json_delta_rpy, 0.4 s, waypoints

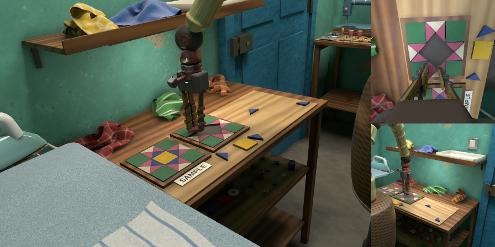R 584 301 820, 0 0 -100, -99 -13 0, 26. Camera -150 893 1273, 72 -54 -43, -63 -77 -9

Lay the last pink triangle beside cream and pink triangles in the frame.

{"arm": {"position": {"x": 0.5, "y": -0.5, "z": -13.8}, "grip": 0.16}}
